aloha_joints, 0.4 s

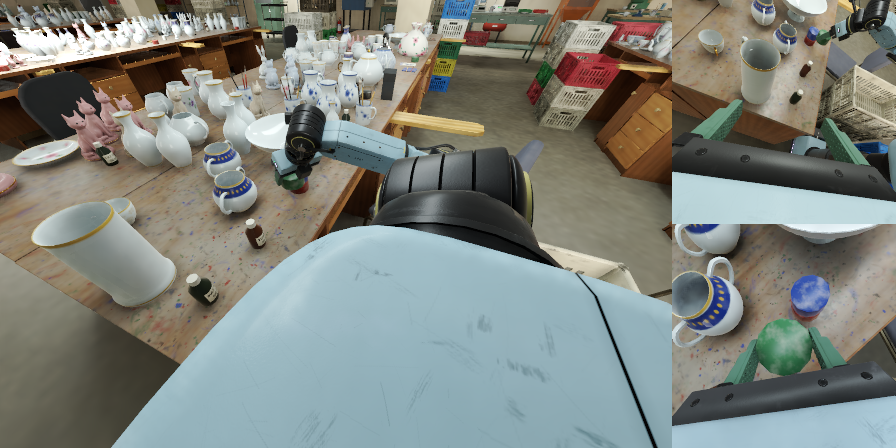R joints -20 62 26 126 -137 86 49, 373 -513 902, 48 -30 -83, -52 -85 1, 67. L joints 74 32 -48 96 -78 81 -19, 475 47 1095, 3 -76 -65, -98 -14 11, 110. Torso joints 234. Camera 52 -74 1266, 27 -63 -73, -92 -39 0
[1.290, 0.561, -0.838, 1.668, -1.359, 1.406, -0.330, 1.00, -0.351, 1.083, 0.460, 2.198, -2.386, 1.506, 0.860, 0.61, 0.234]

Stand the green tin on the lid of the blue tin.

[1.291, 0.561, -0.837, 1.668, -1.358, 1.406, -0.329, 1.00, -0.226, 1.166, 0.373, 2.077, -2.395, 1.569, 1.012, 0.52, 0.233]
